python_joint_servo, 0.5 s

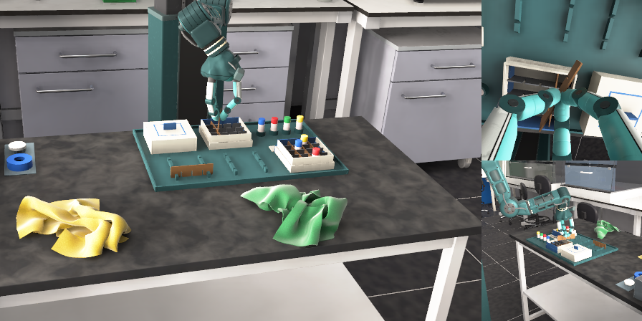R joints 40 10 96 41 -100 90, 419 -187 938, 12 -9 -99, -54 -84 1, 0, tips 0 -10 152, 6 4 152, -6 4 152. Torso joints 824. Base. Camera 1728 -956 1584, -75 48 -45, 51 86 7
arm.servo_j([0.692, 0.174, 1.677, 0.717, -1.746, 1.566])
arm.gripper.move(0.000)
arm.move_thumb(0.000, -0.010, 0.152)
arm.move_index(0.006, 0.004, 0.152)
arm.move_middle(-0.006, 0.004, 0.152)
torso.move(0.824)
base.move(0.000, 0.000, 0.000)

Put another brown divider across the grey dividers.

arm.servo_j([0.674, 0.142, 1.675, 0.734, -1.931, 1.327])
arm.move_thumb(0.000, 0.001, 0.147)
arm.move_index(-0.007, -0.004, 0.144)
arm.move_middle(0.006, -0.004, 0.143)
